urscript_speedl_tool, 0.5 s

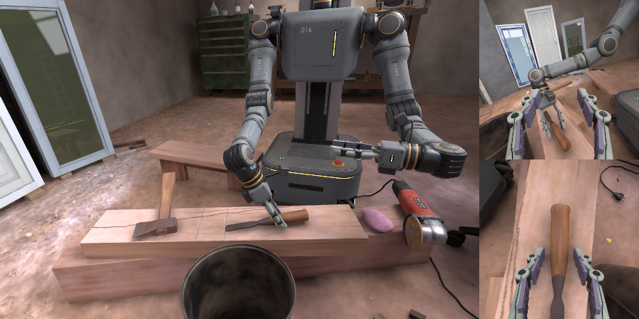R 89 492 620, 47 88 0, 9 -5 -99, 52. L 238 274 617, -91 -2 41, 40 17 90, 64. Camera 741, -2 43 90, 100 5 0

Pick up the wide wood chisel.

speedl(in_tool([0.000, 0.002, -0.001, -0.01, 0.01, -0.01]), a=5) # right
rq_move(227) # right
speedl(in_tool([0.000, 0.000, 0.000, 0.00, 0.00, 0.00]), a=5) # left
rq_move(100) # left
